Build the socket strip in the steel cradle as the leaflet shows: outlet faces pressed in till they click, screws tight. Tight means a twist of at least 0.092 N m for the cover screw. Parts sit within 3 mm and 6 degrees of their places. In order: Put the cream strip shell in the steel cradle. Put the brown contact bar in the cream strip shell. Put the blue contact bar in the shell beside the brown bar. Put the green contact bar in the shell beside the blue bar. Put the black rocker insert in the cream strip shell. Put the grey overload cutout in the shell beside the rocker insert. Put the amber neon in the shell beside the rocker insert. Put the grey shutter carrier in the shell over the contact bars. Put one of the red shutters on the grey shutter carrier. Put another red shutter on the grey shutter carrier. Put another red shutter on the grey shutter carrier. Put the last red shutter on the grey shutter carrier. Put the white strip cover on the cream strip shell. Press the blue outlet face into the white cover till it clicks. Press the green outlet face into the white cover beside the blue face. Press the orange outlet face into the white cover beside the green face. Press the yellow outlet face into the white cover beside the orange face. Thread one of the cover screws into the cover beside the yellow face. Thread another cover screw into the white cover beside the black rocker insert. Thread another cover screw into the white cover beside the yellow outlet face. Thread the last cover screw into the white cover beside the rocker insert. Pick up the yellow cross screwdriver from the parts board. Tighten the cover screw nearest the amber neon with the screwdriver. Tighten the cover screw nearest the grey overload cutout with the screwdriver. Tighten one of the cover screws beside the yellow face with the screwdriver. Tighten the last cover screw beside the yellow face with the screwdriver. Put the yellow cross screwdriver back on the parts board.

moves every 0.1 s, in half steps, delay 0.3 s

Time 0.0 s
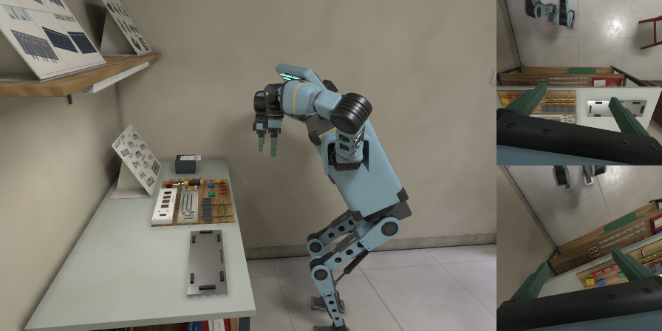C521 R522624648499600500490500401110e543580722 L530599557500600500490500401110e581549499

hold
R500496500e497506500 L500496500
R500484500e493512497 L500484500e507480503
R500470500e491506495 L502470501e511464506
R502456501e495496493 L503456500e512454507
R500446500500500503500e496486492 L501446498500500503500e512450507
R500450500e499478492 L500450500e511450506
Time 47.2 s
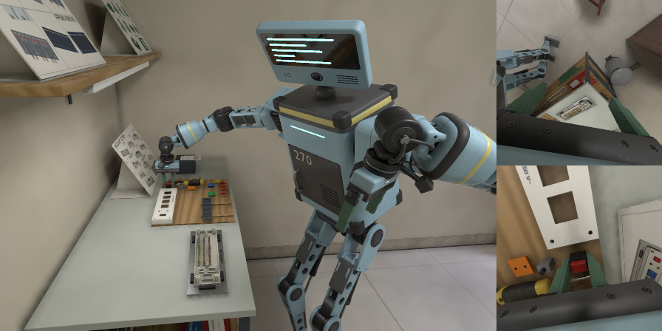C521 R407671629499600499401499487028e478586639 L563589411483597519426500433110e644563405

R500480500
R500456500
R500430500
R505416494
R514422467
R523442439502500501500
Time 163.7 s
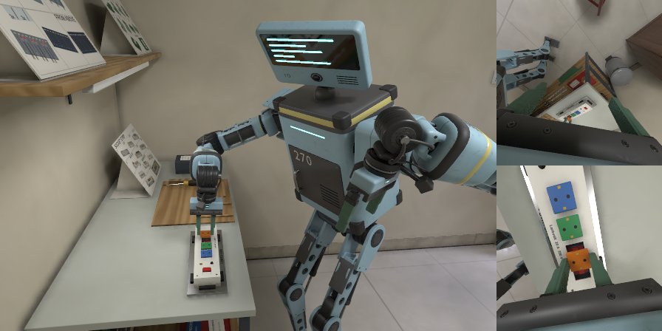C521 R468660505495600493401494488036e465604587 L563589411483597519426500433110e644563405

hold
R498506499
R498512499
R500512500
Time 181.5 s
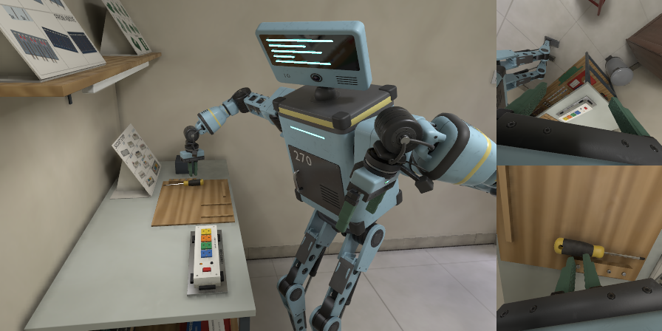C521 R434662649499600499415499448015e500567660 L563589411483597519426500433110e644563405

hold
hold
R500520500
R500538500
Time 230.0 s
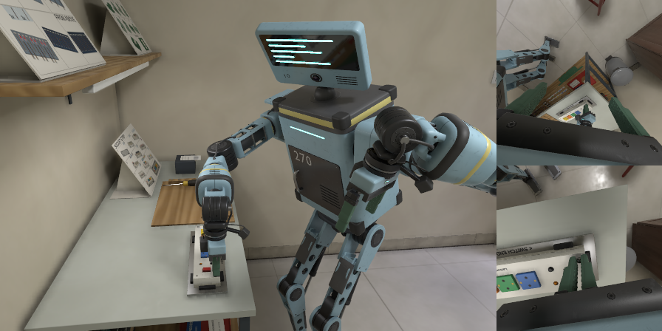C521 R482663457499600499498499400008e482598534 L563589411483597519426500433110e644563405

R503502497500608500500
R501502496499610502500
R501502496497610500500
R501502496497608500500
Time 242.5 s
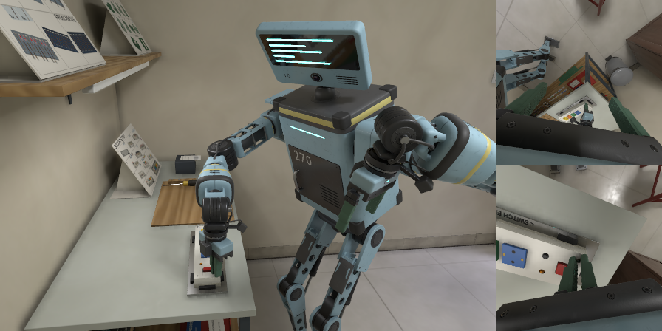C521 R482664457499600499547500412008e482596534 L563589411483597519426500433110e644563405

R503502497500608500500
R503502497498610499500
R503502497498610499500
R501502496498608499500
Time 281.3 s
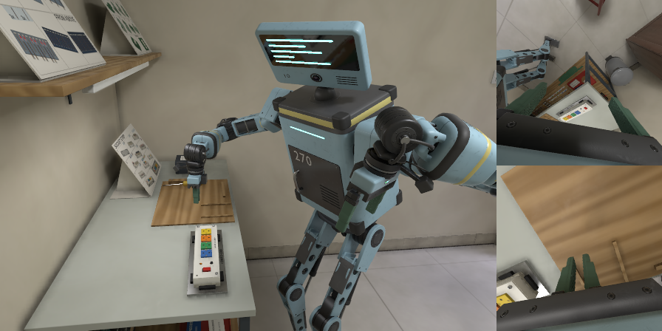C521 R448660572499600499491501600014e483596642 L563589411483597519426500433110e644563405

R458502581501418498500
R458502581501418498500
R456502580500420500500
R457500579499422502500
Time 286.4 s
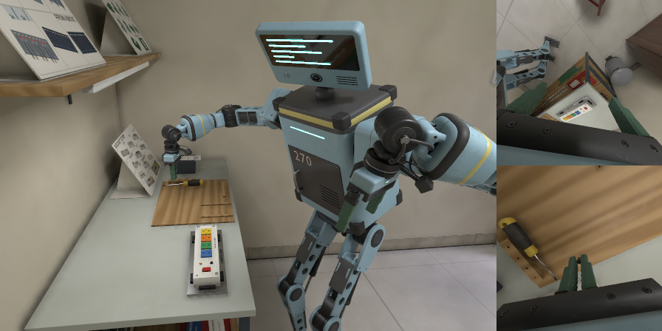C521 R420653605499600500492499400008e485586647 L563589411483597519426500433110e644563405

R530502399500478500500
R530502399500478500500
R530500399500476500500
R530500399500476500500e471528443
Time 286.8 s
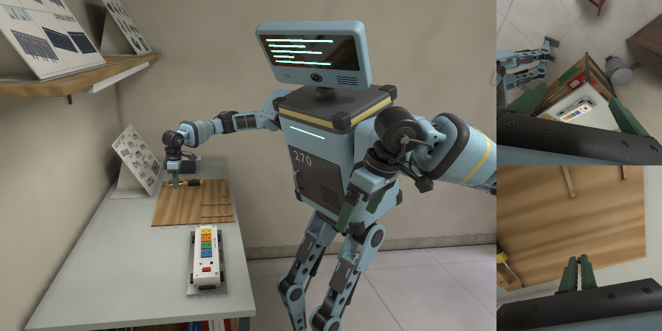C521 R427653583499600499510499401008e480593640 L563589411483597519426500433110e644563405

R530502399500476500500
R529502400500476500500
R530502399498476499500
R530500399498476499500
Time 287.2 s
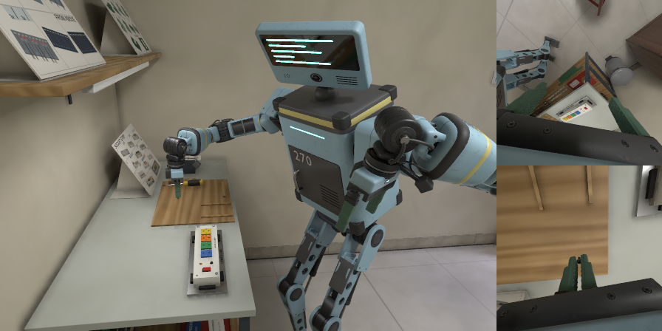C521 R434653560499600499528499404008e474600627 L563589411483597519426500433110e644563405

R530500399500476500500
R530500399500478500500
R530500399500478500500
R530502399500476500500
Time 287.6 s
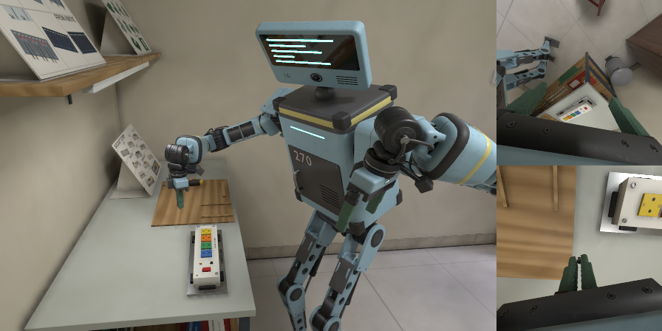C521 R441653537500600499546499411008e469606610 L563589411484597519426500433110e644563405

R531502397499476502500
R531500397499476502500
R530500399498476499500e507504405
R530500399498476499500e511500404
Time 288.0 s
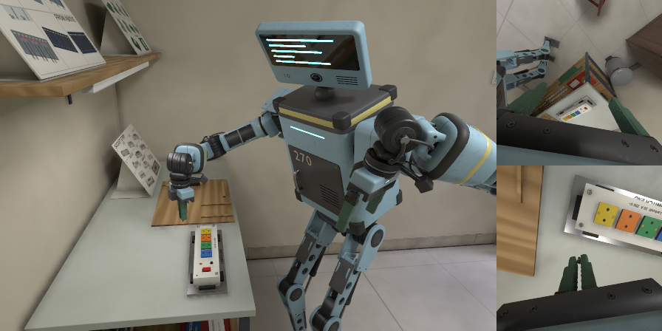C521 R448653514499600499561500421008e467608590 L563589411484597519426500433110e644563405

R530500399499476502500e515492404
R530500399499476502500e519486403
R530500399499478502500e525482402
R531502397499478502500e532480400
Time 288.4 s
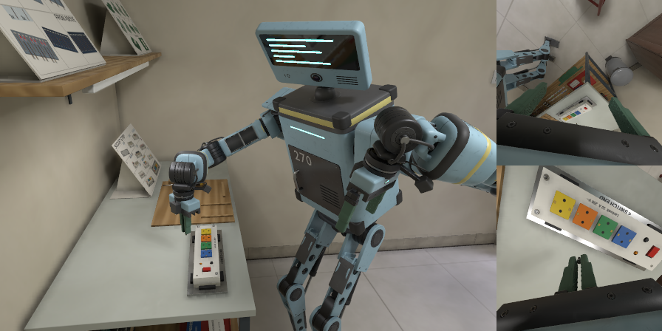C521 R454653492500600499575500434008e469608568 L563589411484597519426500433110e644563405

R531500397500476500500e540474399
R531502401498476499500e550468399
R526506413497480500500e554468410
R521514429499484502500e554472423
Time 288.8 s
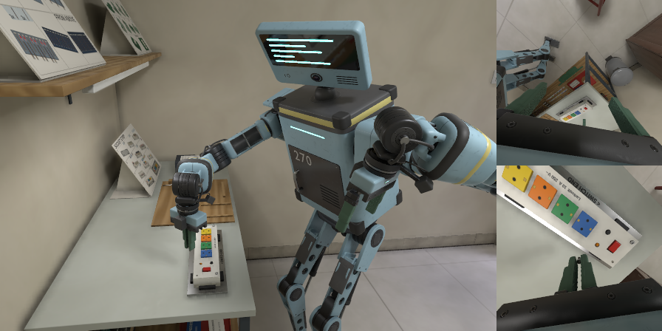C521 R461653469500600499585500448008e476603546 L563589411484597519426500433110e644563405

R513530459499490502500
R503532484
R498522499
hold
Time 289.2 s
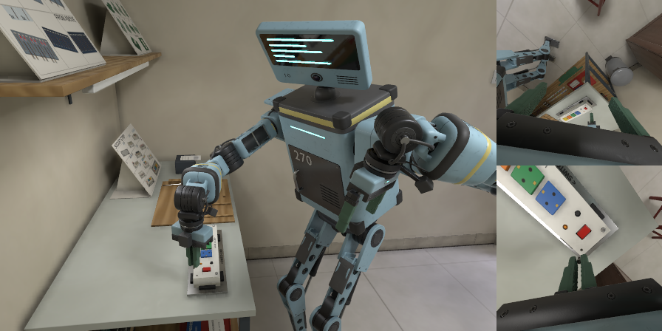C521 R466656454499600499591500459008e487597529 L563589410484597519426500433110e644563405

hold
hold
R504506508
R507510516501500498500
R504510514
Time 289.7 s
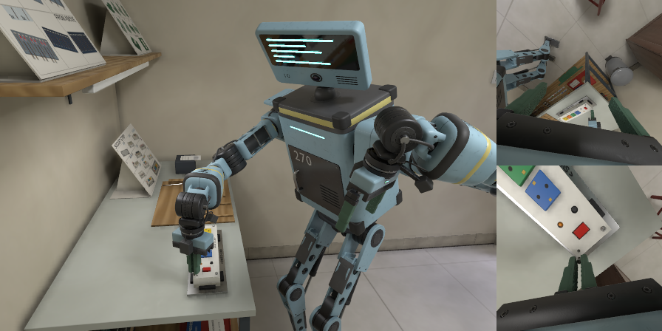C521 R466659453499600498591500459008e488598529 L563589411483597519426500433110e644563405

R502508504
R503506500
R503506500
hold
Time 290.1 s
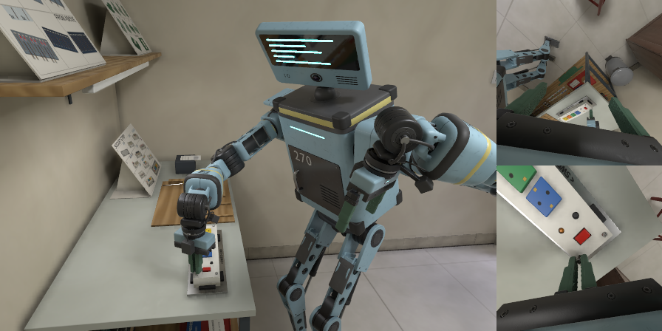C521 R467661456500600499591500459008e487601531 L563589411483597519426500433110e644563405

R498504499
hold
hold
hold
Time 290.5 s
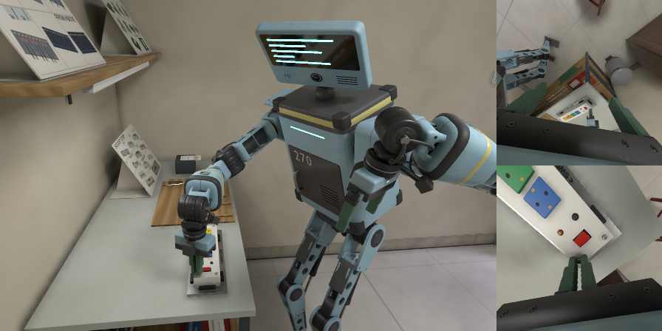C521 R468662456500600499591499459008e487601531 L563589411483597519426500433110e644563405

R500502500502546501500
R500502500502592501500
R500502500500608500500
R500502500500608500500
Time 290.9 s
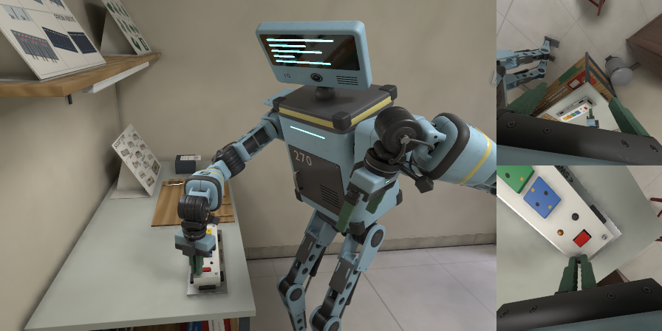C521 R468662456500600499585500447008e487601531 L563589411483597519426500433110e644563405

R500502497500608500500e512510494
R500502497500608500500
R497502497500608500500
R497502497501608498500
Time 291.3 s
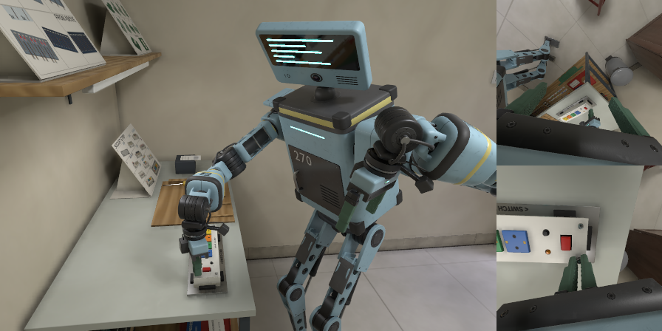C521 R468662456500600499518499402008e489603531 L563589411483597519426500433110e644563405

R496502499500608500500
R497502500502608501500e510512498
R497502500502610501500
R496502502502610501500
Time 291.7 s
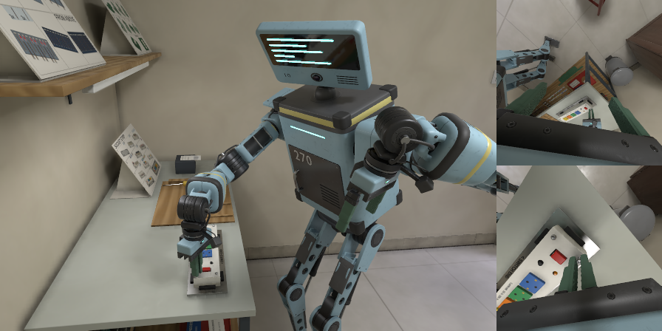C521 R468662455500600499440499420008e490604530 L563589411483597519426500433110e644563405

R496502502500608500500
R497502500500608500500
R497502500502608501500
R496502502502608501500e515510494
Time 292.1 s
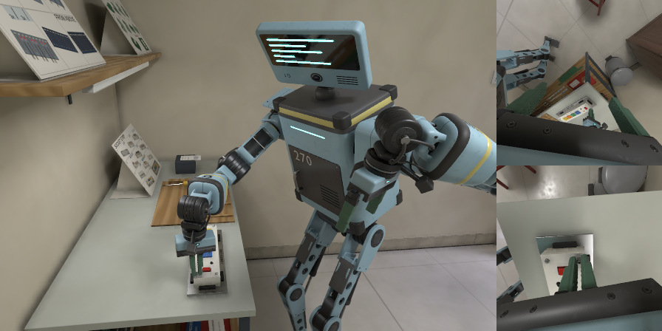C521 R467662455500600499400500491008e492606530 L563589411483597519426500433110e644563405

R497502503502606501500
R497502503502604501500e500502500
R499502502501604498500
R499502502501604498500
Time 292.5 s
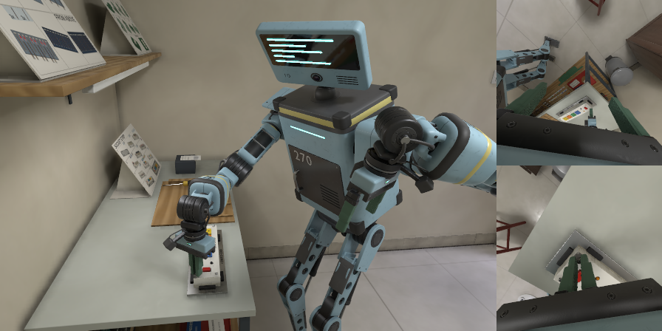C521 R467662455499600499426500567008e494608529 L563589411483597519426500433110e644563405

R499502502502604501500e500502500
R499502502502604501500
R499502502501602498500e497500500
R499502502501602498500
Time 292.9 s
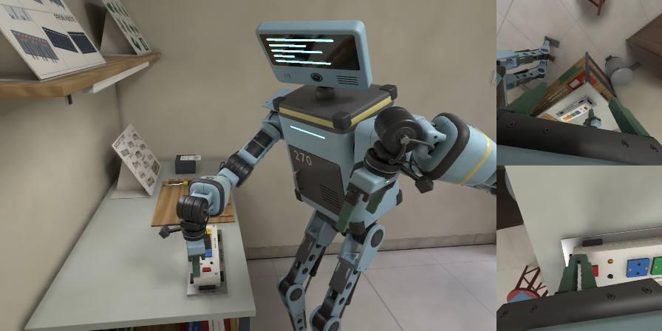C521 R467662455499600499497501600008e494608529 L563589411483597519426500433110e644563405

R499502502502604501500e499498502
R499502502502604501500
R499502502500604500500
R500502500500606500500
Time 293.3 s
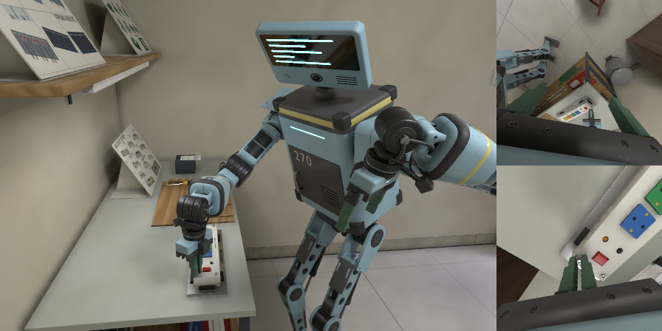C521 R467662456499600499569501573008e494608529 L563589411483597519426500433110e644563405

R500502500501584498500
R497502500501540498500
hold
hold
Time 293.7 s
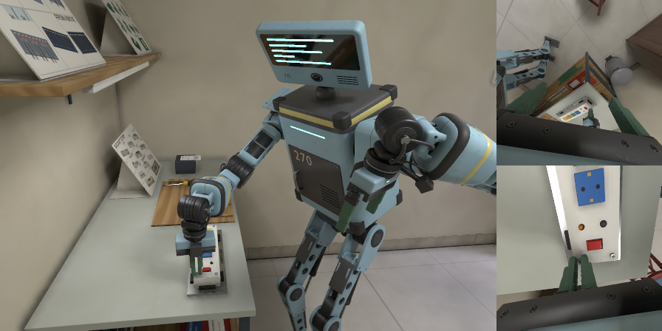C521 R467662456500600499600500507008e495609529 L563589411483597519426500433110e644563405

R500500500500500500500
hold
hold
hold
R500500500500500500500
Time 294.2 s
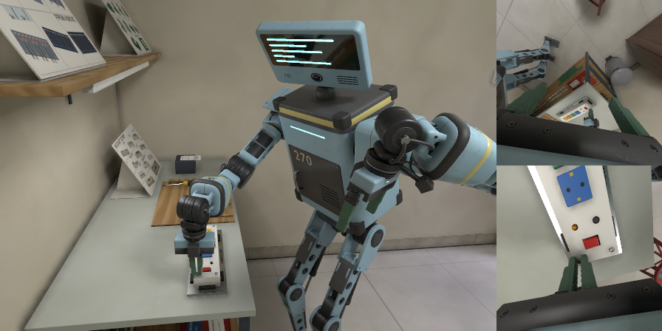C521 R467662456500600499600500502008e496609529 L563589411483597519426500433110e644563405

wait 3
R500500500500492500510
R498500499499452502506e482488506
R498502499499412502500e467474512
R499502502500398500500
R499502502500396500500
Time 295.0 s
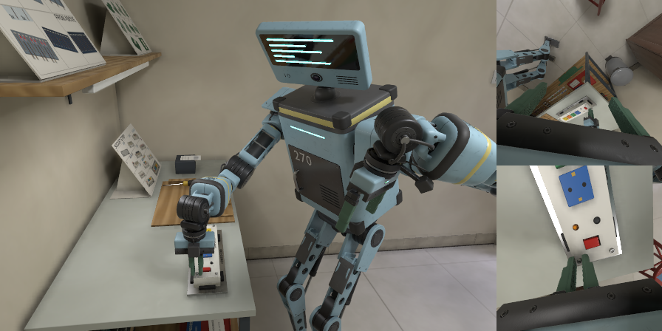C521 R467663455499600499598501518016e494608529 L563589411483597519426500433110e644563405

R501500498500394500500
R501498498500394500500
R500498500498394499500
R500500500498394499500
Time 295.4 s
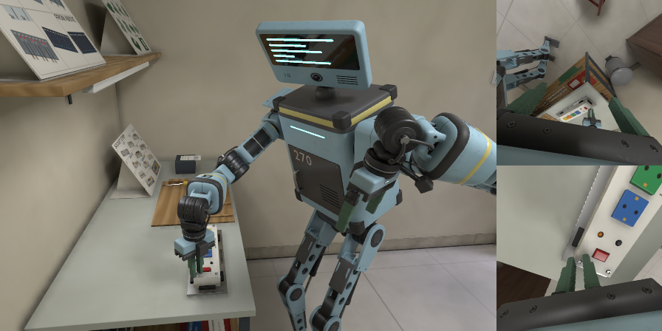C521 R467663456499600499556501583014e490604530 L563589411483597519426500433110e644563405

R500500500500394500500
R500500500500394500500
R500500500500394500500
R500500500500394500500
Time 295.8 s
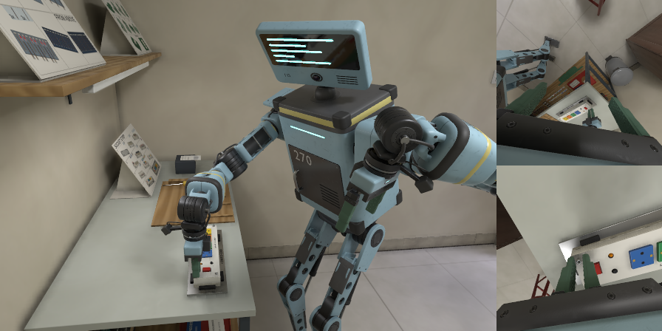C521 R467663456499600499478501597014e489602530 L563589411483597519426500433110e644563405

R500500500498394499500
R500500500498394499500
R500500500497394500500
R500500500499394502500
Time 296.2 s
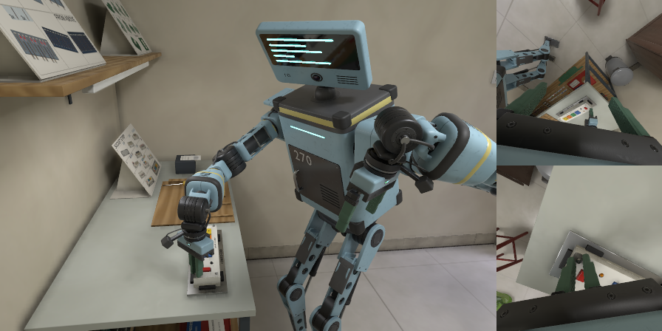C521 R467663456500600499414500550014e488600531 L563589411483597519426500433110e644563405

R500500500500396500500
R500498500500396500500
R500500500500394500500
R500500500500394500500e500500500
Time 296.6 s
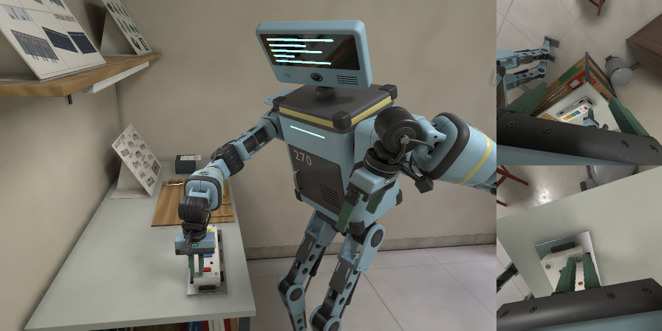C521 R467663456499600499404499472014e486599531 L563589411483597519426500433110e644563405

R500500500500394500500
R500500500500394500500
R500500500500394500500
R500500500498394499500
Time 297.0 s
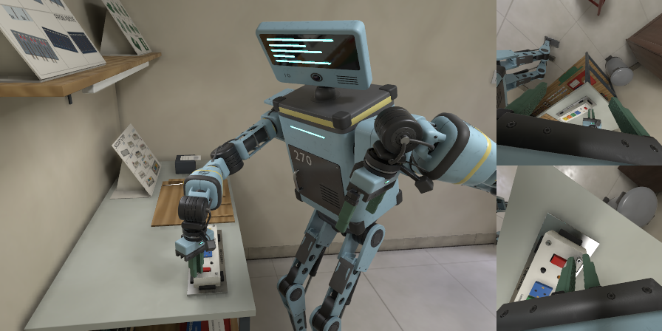C521 R467663456499600499454499411014e486598531 L563589411483597519426500433110e644563405

R500500500498394499500
R500500500500394500500
R500500500500394500500
R500500500500410500500
